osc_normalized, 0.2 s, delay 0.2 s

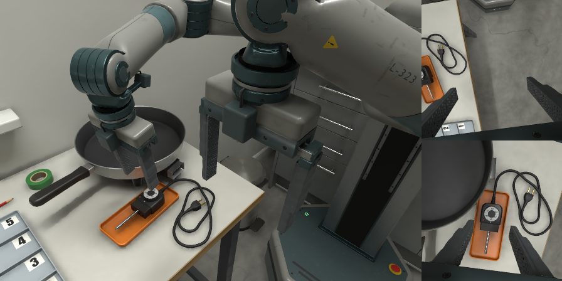R 683 -377 122, -17 -2 -98, -13 99 0, 65. L 672 -116 255, 0 0 -100, 0 100 0, 128. Camera 923 33 562, -60 -53 -60, -68 73 4

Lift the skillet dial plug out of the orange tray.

[-0.003, -0.004, -0.147, 0.000, 0.000, 0.000, -0.02, 0.000, 0.000, 0.000, 0.000, 0.000, 0.000, -1.00]
